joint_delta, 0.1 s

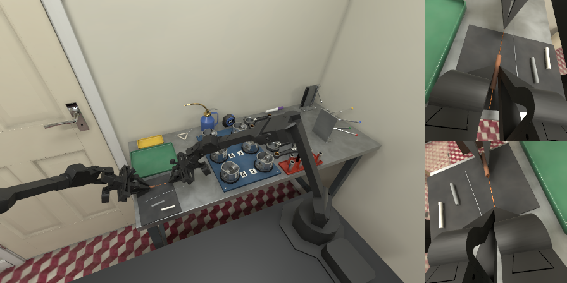R joints 39 31 97 56 35 90, 415 -56 32, 6 66 -75, 100 -7 1, 0. L joints 37 35 92 65 43 77, 420 45 31, -4 -74 -67, -100 5 1, 6. Camera -128 -30 695, 71 -27 -65, -36 -93 0

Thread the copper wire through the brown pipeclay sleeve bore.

R500502500508498490500 L500502500499499500497
